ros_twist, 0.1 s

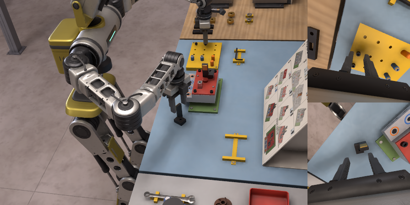R 380 -135 973, 0 0 -100, 51 86 0, 50. L 415 392 931, -1 0 -100, 14 -99 0, 28. Base. Camera 670 -1291 2017, -24 72 -65, 97 22 -12

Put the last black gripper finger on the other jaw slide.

right_twist: {linear: {x: 0.008, y: 0.004, z: -0.113}, angular: {x: 0.00, y: 0.00, z: 0.00}}
right_gripper: {position: 0.050}
left_twist: {linear: {x: 0.000, y: 0.000, z: 0.000}, angular: {x: 0.00, y: 0.00, z: 0.00}}
left_gripper: {position: 0.028}
cmd_vel: {linear: {x: 0.000, y: 0.000}, angular: {z: 0.00}}
